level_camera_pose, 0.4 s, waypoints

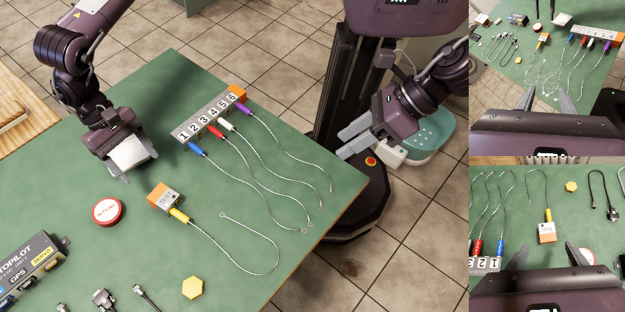R -236 641 408, 40 85 -34, -62 -2 -79, 74. L 177 520 368, -64 76 -7, 26 31 91, 46. Camera 757, -4 83 55, 100 4 0
R441660352540585466438498421074 L544630342436576493526531591046

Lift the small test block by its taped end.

R439665352541586471443500418074 L540631344436576491530536588046
